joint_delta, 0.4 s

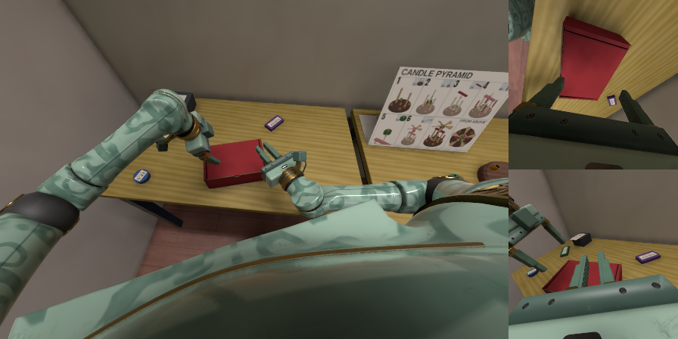R joints 18 50 -70 128 -40 -66 -70, 406 -141 987, 96 27 -11, 27 -96 1, 18. L joints 58 20 -64 98 85 -99 2, 475 8 969, 18 -32 -93, 98 -4 20, 101. Torso joints 398. Base. Camera 109 -21 1417, 47 -15 -87, -30 -95 0

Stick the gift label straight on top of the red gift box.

R500500500500500499500500 L500500500501500500500500 B545534542
